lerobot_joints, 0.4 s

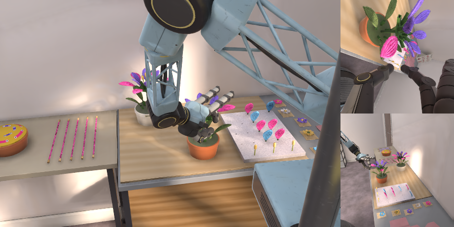R joints -81 49 -36 119 -44 41 141, 555 256 217, 52 -63 -57, 37 -43 82, 17, tips 0 -21 176, 30 122 160, 0 19 179, -30 122 159. Torso joints 597. Camera -433 467 864, 86 -6 -51, -9 -100 -3
{"j1.pos": -80.5, "j2.pos": 49.4, "j3.pos": -36.0, "j4.pos": 119.1, "j5.pos": -44.0, "j6.pos": 40.9, "j7.pos": 141.4, "grip.pos": 11, "thumb_x.pos": 0.0, "thumb_y.pos": -20.9, "thumb_z.pos": 175.9, "index_x.pos": 30.3, "index_y.pos": 121.9, "index_z.pos": 159.5, "middle_x.pos": 0.0, "middle_y.pos": 19.2, "middle_z.pos": 178.5, "ring_x.pos": -30.3, "ring_y.pos": 122.5, "ring_z.pos": 159.1, "t1.pos": 597.2}

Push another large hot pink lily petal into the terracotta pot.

{"j1.pos": -67.6, "j2.pos": 46.6, "j3.pos": -40.5, "j4.pos": 117.3, "j5.pos": -17.7, "j6.pos": 39.4, "j7.pos": 124.1, "grip.pos": 11, "thumb_x.pos": 0.0, "thumb_y.pos": -21.0, "thumb_z.pos": 175.9, "index_x.pos": 30.3, "index_y.pos": 125.9, "index_z.pos": 155.5, "middle_x.pos": 0.0, "middle_y.pos": 18.9, "middle_z.pos": 178.5, "ring_x.pos": -30.3, "ring_y.pos": 125.1, "ring_z.pos": 156.4, "t1.pos": 597.0}
